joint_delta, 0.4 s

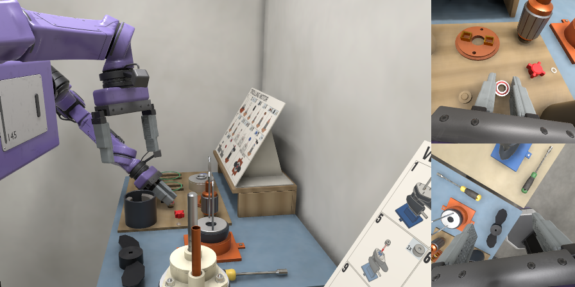R joints 124 46 77 121 -37 -112 -31, 413 -146 335, 13 -11 -98, -63 -77 0, 94. L joints 137 113 -3 130 -14 37 54, 414 302 40, 75 -13 -65, -17 -98 0, 26. Torso joints 746. Base. Camera 598 -827 535, -3 97 -26, 100 3 0

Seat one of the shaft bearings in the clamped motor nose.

R499501500501498501500500 L379439687559602529476474 B500500500
